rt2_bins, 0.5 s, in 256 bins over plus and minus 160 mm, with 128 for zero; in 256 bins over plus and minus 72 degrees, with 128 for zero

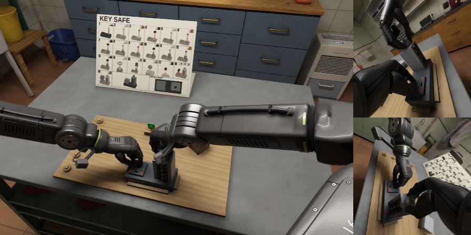R 450 -42 140, 1 0 -100, 63 78 0, 18, tips 9 25 104, 21 54 104, 5 56 105, -9 35 47, -18 35 43. L 452 42 58, -2 -32 -95, -48 84 -27, 0, tips 12 -40 101, 13 -47 105, 5 -37 58, -8 -34 51, -18 -34 46. Base. Camera 82 -174 638, 70 18 -69, 24 -97 -1

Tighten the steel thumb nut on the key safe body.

0 128 128 128 129 128 107 246 130 128 128 128 128 128 128 128 128 128 129 127 128 128 128 128 128 128 128 128 128 255 128 128 128 128 128 128 128 128 128 128 128 128 128 128 128 128 128 128
